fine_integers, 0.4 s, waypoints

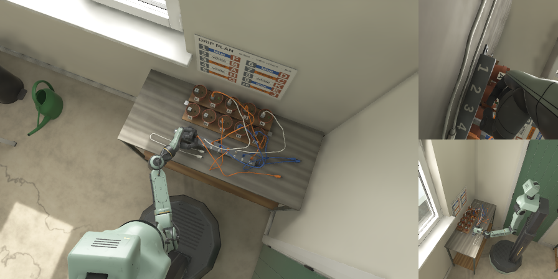R 564 56 55, 48 -81 -33, 86 50 3, 0, tips 23 42 128, 25 66 131, 8 54 76, -13 51 68. Base. Camera 231 -148 1519, 22 10 -97, 38 -92 0
56376,5568,5481,9971,16903,-6739,0,2256,4205,12832,2458,6647,13112,830,5357,7595,-1333,5125,6775,0,0,0

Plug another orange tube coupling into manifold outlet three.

56191,5397,3737,9962,16938,-6778,69,2682,6574,11384,2987,4302,11381,826,5440,7624,-1335,5134,6714,-2,-2,-5
